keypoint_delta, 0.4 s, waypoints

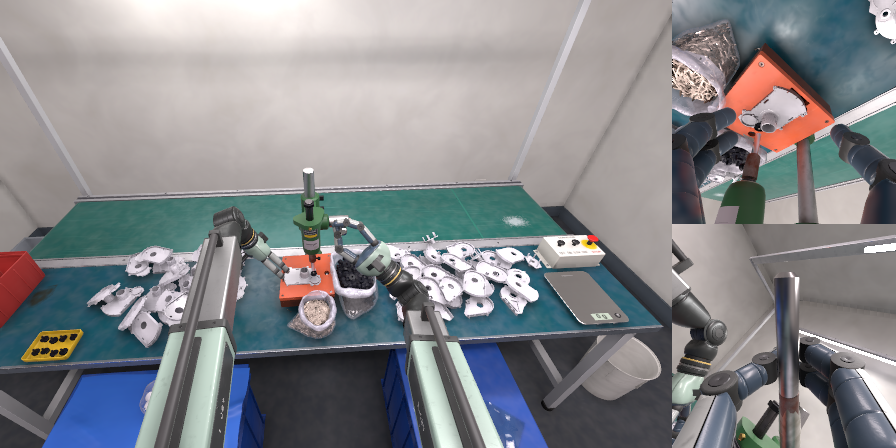R 5 472 568, -73 -57 37, 68 -62 39, 0, tips 0 -3 144, 12 4 146, -12 3 146. L -194 713 674, 29 92 27, -72 2 70, 85, tips 0 52 145, 12 -51 147, -12 -50 147. Camera 901, 0 63 77, 100 0 0

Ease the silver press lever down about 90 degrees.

R503574490502478461502476454t500511494i500491496m500491496 L500501500497498504504499497t500500500i500500500m500499500
